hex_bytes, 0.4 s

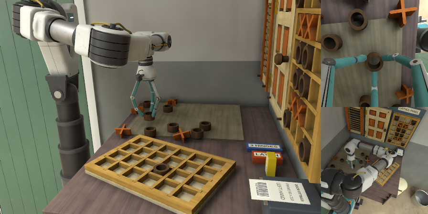R -66 400 1106, 0 100 0, -68 0 74, 40, tips 0 -28 199, 22 13 199, -22 13 199. Base. Camera 458, -1 32 95, 100 4 0

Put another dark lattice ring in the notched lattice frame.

9A950E5CE800800800DA9800800800800800800800800800800800800
